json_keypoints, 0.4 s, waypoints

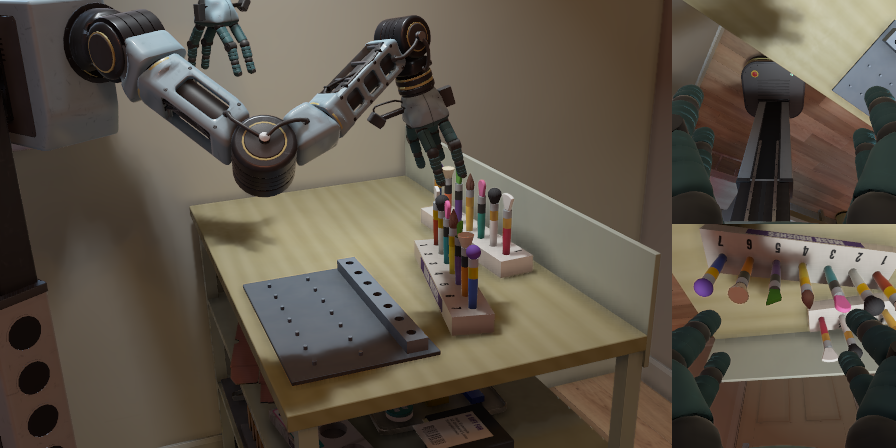R 424 -563 252, 21 -18 -96, 64 77 0, 89, tips 19 -53 131, 19 52 131, -19 53 131, -19 -53 131. L 406 -70 389, 0 0 -100, 0 -100 0, 112, tips 19 66 131, 19 -66 131, -19 -66 131, -19 66 131. Base. Camera -635 -1209 610, 72 60 -35, 62 -78 -5
{"right": {"points": [398.8, -541.3, 366.8, 389.1, -605.2, 251.8, 459.2, -521.3, 251.3], "thumb": [18.6, -53.1, 131.1], "index": [18.6, 52.4, 131.1], "middle": [-18.6, 53.1, 131.2], "ring": [-18.6, -52.9, 131.2]}, "left": {"points": [406.3, -70.1, 509.4, 406.2, -135.7, 389.3, 406.1, -4.0, 389.6], "thumb": [18.6, 66.1, 131.0], "index": [18.6, -66.1, 131.1], "middle": [-18.6, -66.1, 131.0], "ring": [-18.6, 66.1, 131.0]}, "base": [0.0, 0.0, 0.000]}

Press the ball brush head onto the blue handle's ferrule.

{"right": {"points": [421.7, -506.5, 395.3, 397.4, -561.3, 277.8, 477.1, -485.7, 277.3], "thumb": [18.7, -53.4, 131.1], "index": [18.6, 52.8, 131.0], "middle": [-18.6, 53.5, 131.1], "ring": [-18.6, -52.7, 131.0]}, "left": {"points": [406.1, -70.2, 509.6, 405.9, -135.8, 389.4, 405.8, -4.1, 389.7]}}
